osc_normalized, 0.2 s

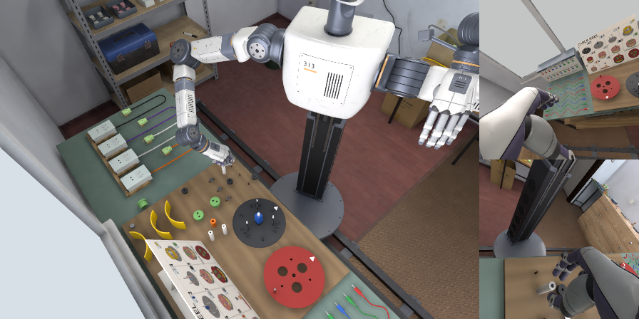R 291 -319 94, 0 0 -100, -44 90 0, 28, tips 15 25 124, 24 68 125, 6 68 125, -10 40 66, -21 39 59. L 250 300 569, 0 0 -100, -100 0 0, 96, tips 15 12 123, 21 -106 124, 4 -106 125, -13 -107 122, -28 -104 102. Base. Camera 908 164 1177, -49 -32 -81, -46 89 -7

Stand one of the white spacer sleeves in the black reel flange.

[0.004, 0.006, -0.047, 0.000, 0.000, 0.000, 0.46, 0.000, 0.013, 0.000, 0.000, -0.012, 0.000, 0.000, -0.008, 0.001, 0.000, 0.000, 0.000, 0.000, 0.000, 0.000, 0.000, 0.000, 0.000, 0.000, 0.000, 0.000, -1.00, 0.000, 0.000, 0.000, 0.000, 0.000, 0.000, 0.000, 0.000, 0.000, 0.000, 0.000, 0.000, 0.000, 0.000, 0.000, 0.000, 0.000, 0.000]
